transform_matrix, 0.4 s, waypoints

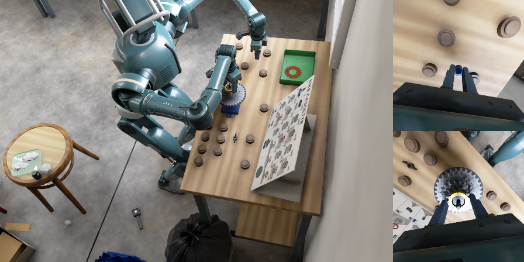R 376 1 138, 0 0 -100, -81 58 0, 52. L 443 279 50, 1 -1 -100, -3 100 -1, 18. Base. Camera 691 -1012 1462, -25 48 -84, 95 27 -13
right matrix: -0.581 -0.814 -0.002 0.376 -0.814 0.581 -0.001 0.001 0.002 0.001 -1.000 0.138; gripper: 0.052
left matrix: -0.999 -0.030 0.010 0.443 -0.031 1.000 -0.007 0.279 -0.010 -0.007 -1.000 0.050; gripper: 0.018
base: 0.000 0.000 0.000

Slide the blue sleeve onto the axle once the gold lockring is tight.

right matrix: -0.312 -0.950 -0.002 0.376 -0.950 0.312 -0.001 0.002 0.001 0.002 -1.000 0.138; gripper: 0.033
left matrix: -0.999 -0.030 0.010 0.443 -0.030 1.000 -0.007 0.279 -0.010 -0.007 -1.000 0.050; gripper: 0.008
